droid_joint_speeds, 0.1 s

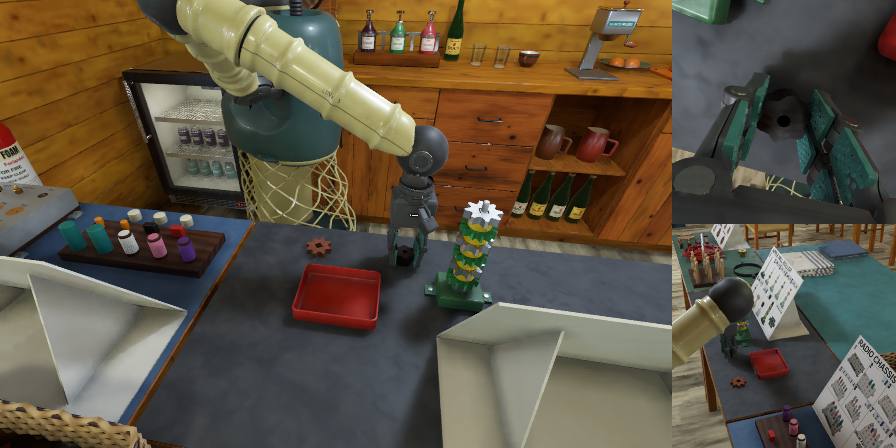R joints 129 37 34 95 -58 -61 -98, 795 -295 26, 0 0 -100, -73 -68 0, 37. Torso joints 479. Camera 1096 -759 500, -60 53 -60, 66 75 0

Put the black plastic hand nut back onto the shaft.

[0.02, 0.00, 0.00, 0.00, 0.01, -0.02, 0.00, 1.00, 0.000]
